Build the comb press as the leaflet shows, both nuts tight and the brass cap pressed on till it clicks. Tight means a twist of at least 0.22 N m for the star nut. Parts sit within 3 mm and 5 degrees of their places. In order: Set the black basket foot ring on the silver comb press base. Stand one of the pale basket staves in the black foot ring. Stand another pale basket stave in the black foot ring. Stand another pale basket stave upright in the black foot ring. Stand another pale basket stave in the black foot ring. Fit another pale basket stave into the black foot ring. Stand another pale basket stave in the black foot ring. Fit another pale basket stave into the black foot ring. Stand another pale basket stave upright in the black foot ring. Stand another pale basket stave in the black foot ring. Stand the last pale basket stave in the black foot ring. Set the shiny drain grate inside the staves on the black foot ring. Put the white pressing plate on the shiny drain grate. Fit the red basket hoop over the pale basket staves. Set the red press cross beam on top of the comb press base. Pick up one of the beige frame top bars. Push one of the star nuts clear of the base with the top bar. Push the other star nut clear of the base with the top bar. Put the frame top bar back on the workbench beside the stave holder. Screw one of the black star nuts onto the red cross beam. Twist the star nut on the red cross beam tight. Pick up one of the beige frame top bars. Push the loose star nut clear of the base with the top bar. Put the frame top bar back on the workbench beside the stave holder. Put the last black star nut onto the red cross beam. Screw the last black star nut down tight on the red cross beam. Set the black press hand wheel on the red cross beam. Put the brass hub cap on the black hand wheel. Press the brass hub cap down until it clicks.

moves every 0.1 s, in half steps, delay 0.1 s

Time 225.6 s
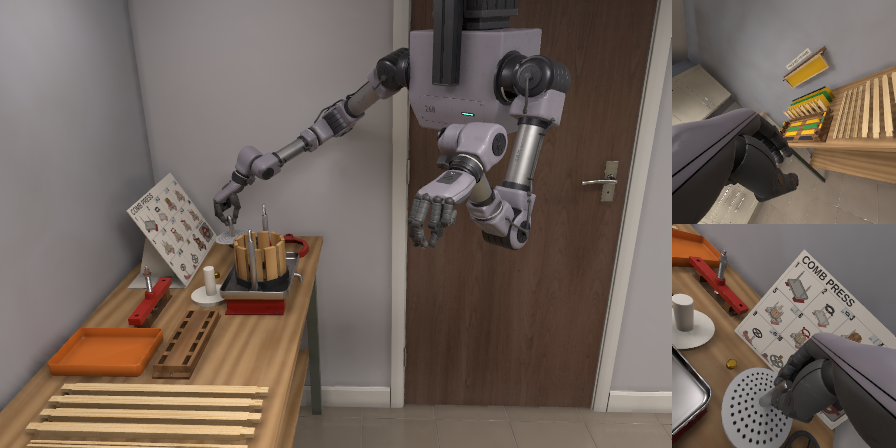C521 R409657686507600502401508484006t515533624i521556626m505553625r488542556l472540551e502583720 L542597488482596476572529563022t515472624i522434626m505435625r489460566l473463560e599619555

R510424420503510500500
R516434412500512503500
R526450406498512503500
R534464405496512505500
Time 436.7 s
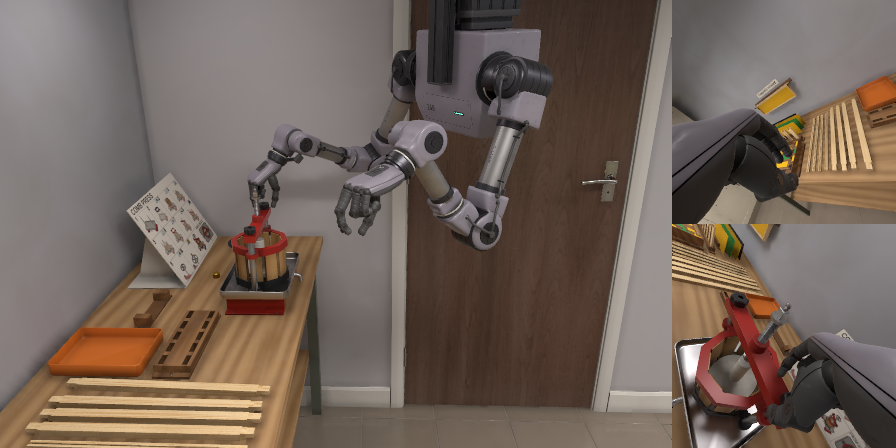C521 R445636657500600501414501449022t516521624i523572625m505543574r489540566l473537560e532614704 L509597505477595481586529542022t515472624i522434626m505435625r489460566l473463560e582619556

R496500562t499499500
R472500557
R451500545t498498500
R450502520i499487499
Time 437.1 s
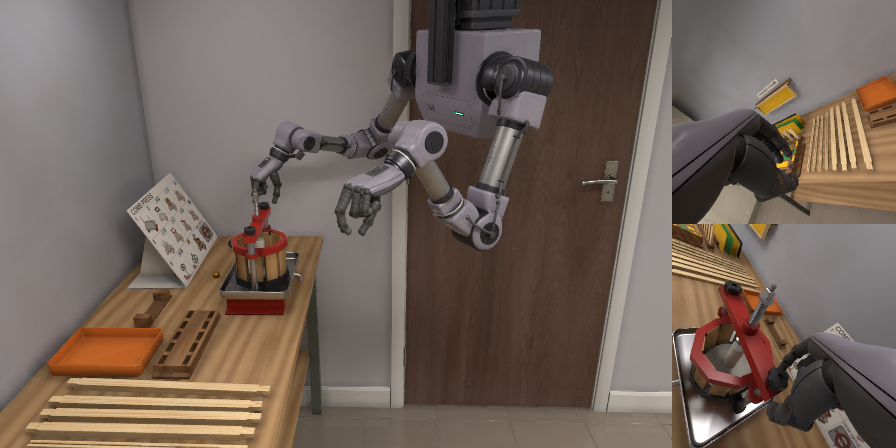C521 R443636668500600501414501449026t516521624i524581626m505543574r489540566l473537560e533604721 L509597505477595481586529542022t515472624i522434626m505435625r489460566l473463560e582619556

R461502475
R479500449i500499500
R503500437
R527500440i500502500
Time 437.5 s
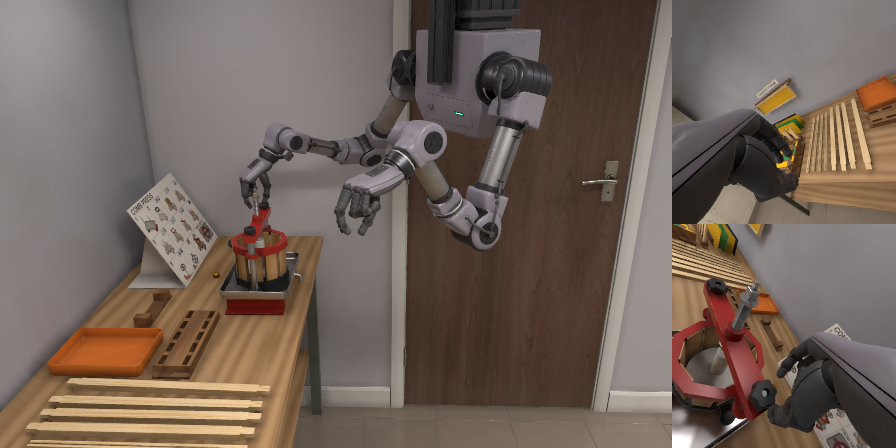C521 R436636665500600501414501449022t514520624i523571625m505543574r489540566l473537560e527608711 L509597505477595481586529542022t515472624i522434626m505435625r489460566l473463560e582619556

R548500456t508505501
R559500475t514510501
R540500517t512513500
R520500550t503503500
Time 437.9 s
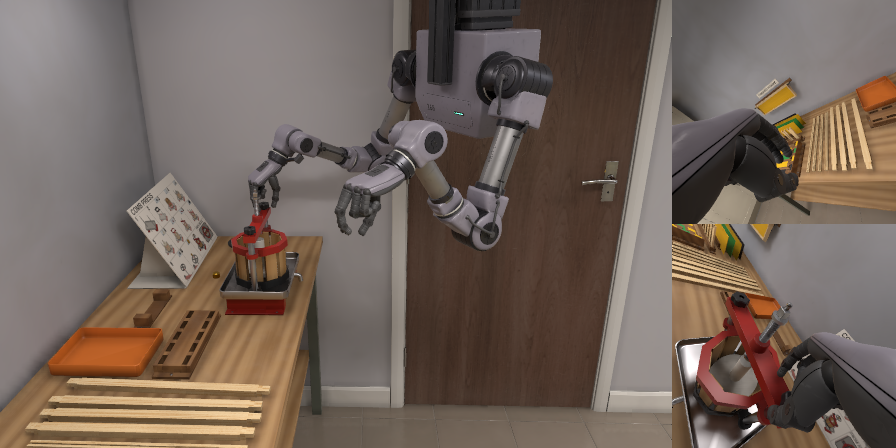C521 R445636657500600501414501449023t514520624i523572625m505543574r489540566l473537560e533614704 L509597505477595481586529542022t515472624i522434626m505435625r489460566l473463560e582619556

R496500565t500499500
R474500558
R455500543t498498500i499492500
R451500518i499487499
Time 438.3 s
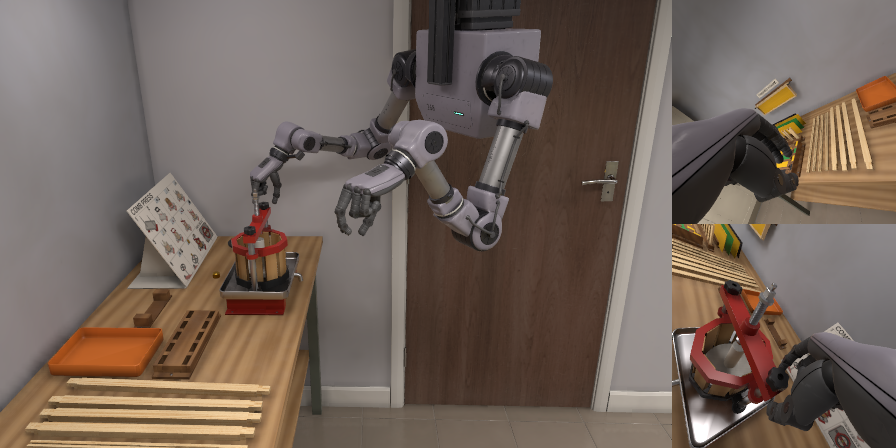C521 R443636668500600501414501449026t516521624i524580626m505543574r489540566l473537560e533604721 L509597505477595481586529542022t515472624i522434626m505435625r489460566l473463560e582619556

R468500476
R488500453i500499500
R515502464i500502500
R528502486
